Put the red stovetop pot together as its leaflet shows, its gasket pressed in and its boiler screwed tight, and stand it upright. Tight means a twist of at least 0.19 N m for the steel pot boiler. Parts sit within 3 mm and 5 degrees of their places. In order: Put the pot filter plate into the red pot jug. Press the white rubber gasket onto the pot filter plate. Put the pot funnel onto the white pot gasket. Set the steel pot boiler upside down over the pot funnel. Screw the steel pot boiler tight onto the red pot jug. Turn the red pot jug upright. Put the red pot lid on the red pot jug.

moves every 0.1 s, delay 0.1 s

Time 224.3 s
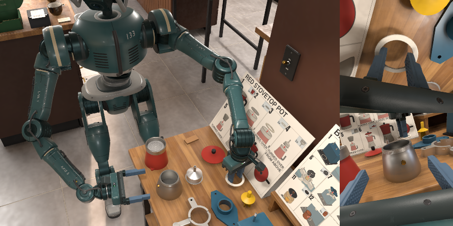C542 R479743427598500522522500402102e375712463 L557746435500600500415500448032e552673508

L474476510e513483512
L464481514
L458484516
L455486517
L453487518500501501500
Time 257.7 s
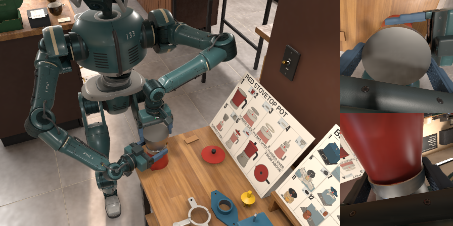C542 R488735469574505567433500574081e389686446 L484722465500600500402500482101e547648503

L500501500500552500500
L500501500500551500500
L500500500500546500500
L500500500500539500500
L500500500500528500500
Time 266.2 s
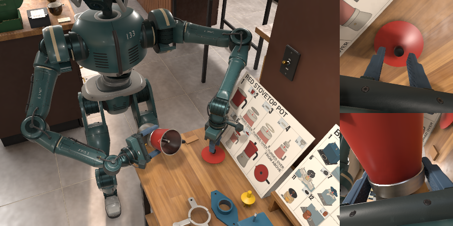C542 R490725470577496564541579455081e380703455 L543746472500600500445500417038e568660536

R501504502467500470500e505514510
R501505503468500470500e506514510
R501508502473500474500
R500511501479500480500
R500510501486500487500
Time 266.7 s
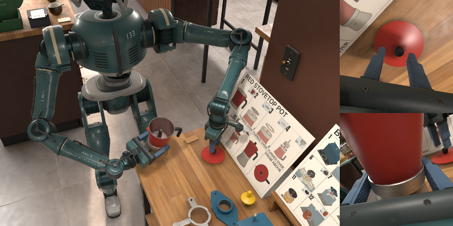C542 R491729470575494566567514427081e383710460 L543746472500600500445500417038e568660536

R500509500492500494500
R500505500497500498500
hold
R500499501500500499500
hold
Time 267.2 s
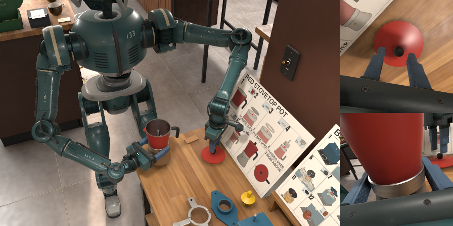C542 R491733470574495567567500426081e384712461 L543746472500600500445500417038e568660536

hold
R500500500
R500503500
R500506500
R499508500
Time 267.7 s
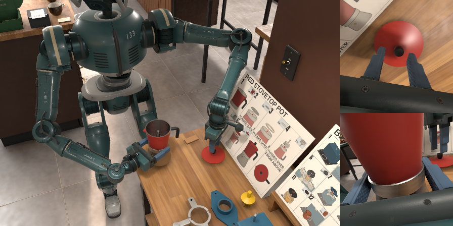C542 R491735470574494567567500426081e384712462 L543746472500600500445500417038e568660536

R500508500
R500507500 L500501500
R500504500 L499507498
R500502500 L498513497
R500502500 L498514498
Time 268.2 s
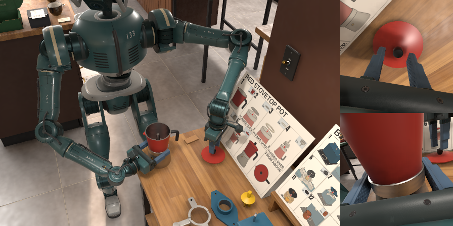C542 R491738470574494567567499426081e386713463 L542749471500600500445500417038e568661534

L500511499
L500506500
hold
L500500500
R500503500500500501529 L501500500500500500462
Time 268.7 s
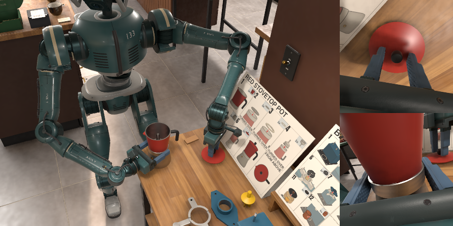C542 R491738470574494567567499426081e386713463 L542752471500600500445500417038e567662533

hold
R500501500
hold
hold
hold
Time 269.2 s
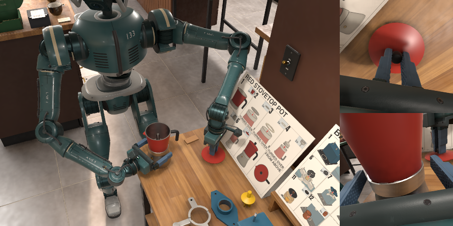C542 R491738470574495567567500426110e386714463 L542752471500600500445500417016e567662533

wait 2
R497500497 L500492500
R492499493 L499483500
R486498487 L495471499
R481498483 L491462499
R477498479 L484456500500500501500
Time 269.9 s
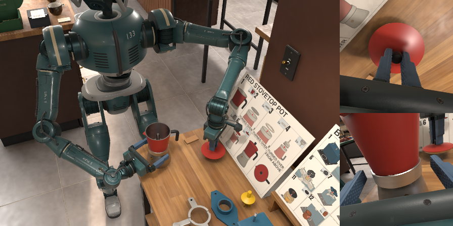C542 R485738465574495567567500426110e383712462 L540741471501600500445500417016e568658536

R475497477 L477455501e499481501
R473494476 L474453500e497478497
R473492476 L473454500
R474490477 L473456500
R477489479 L471458500
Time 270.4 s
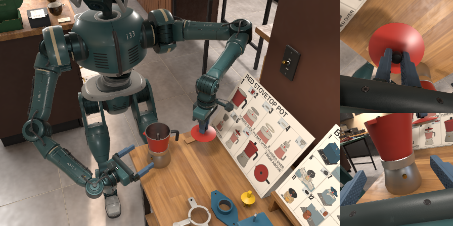C542 R471735453574495567567500426110e375708459 L527716471500600500445500417016e567648535

R483491484500500499500e493491495 L467465500
R489495490 L462475500
R495498496 L456486500
L452494500
R500500500 L451499500e480489469
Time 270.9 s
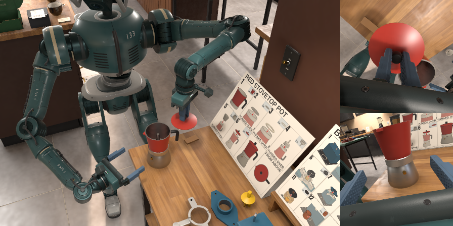C542 R465732448574494567567499426110e373706458 L505704472500600500445500417016e560641523

L454500500
L465500500
L478500500
L490500500
L497500500
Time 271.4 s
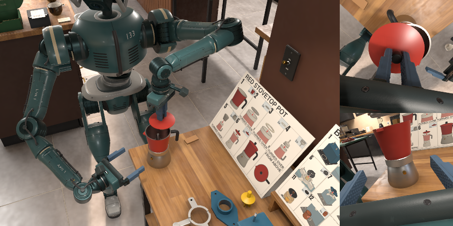C542 R465732448574494567567499426110e373706458 L489704472500600500445500417016e552638513

hold
hold
L498502496
L496504493
L494507489
L493509487
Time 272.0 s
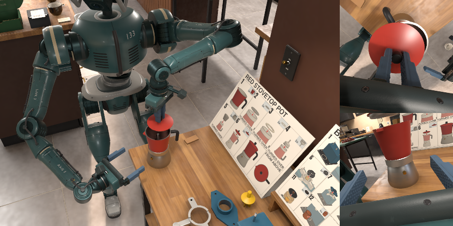C542 R465732448574494567567499426110e373706458 L488706470500600500445500417016e550639510

L495510491
L497511496
L499511499
L500510499
L500508500
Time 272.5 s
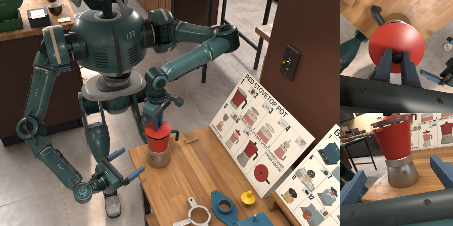C542 R465732448574494567567499426110e373706458 L486712467500600500445500417016e549642507

L500505500500500500520
hold
hold
hold
hold
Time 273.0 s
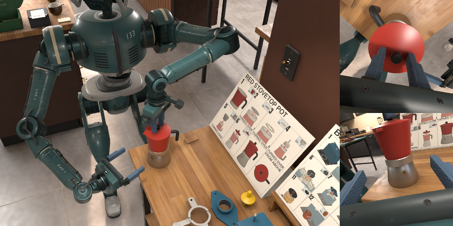C542 R465732448574494567567499426110e373706458 L486713467500600500445500417036e548642507

hold
L500494500500500500540
L500486501500500500540
L499475504500500500540e500485506
L497468508500500500540e500481508
L493465516500500500540e500480510
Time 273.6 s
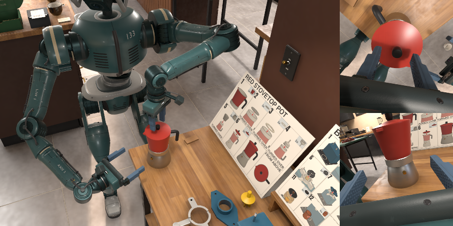C542 R465732448574494567567499426110e373706458 L486705468500600500445500417059e549637509

L490468524500500500540
L492475521500500500537
L495484514
L497493507
hold
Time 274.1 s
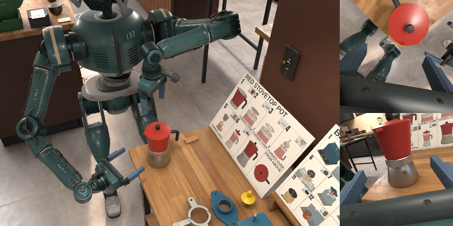C542 R465732448574494567567499426110e373706458 L482692477500600500445500417104e549631513

hold
hold
hold
hold
hold
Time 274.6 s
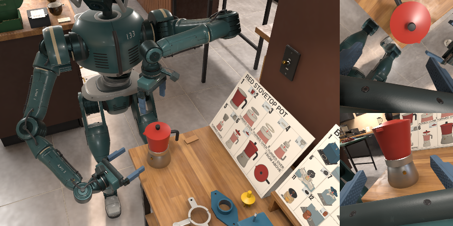C542 R465732448574494567567499426110e373706458 L482692478500600500445500417110e549631513

hold
hold
hold
hold
hold
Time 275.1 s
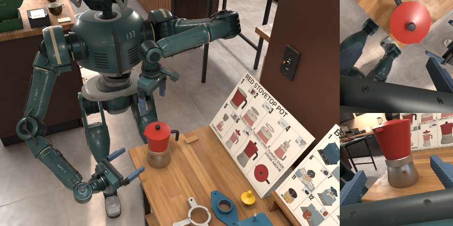C542 R465732448574494567567499426110e373706458 L482692478500600500445500417110e549631513

done
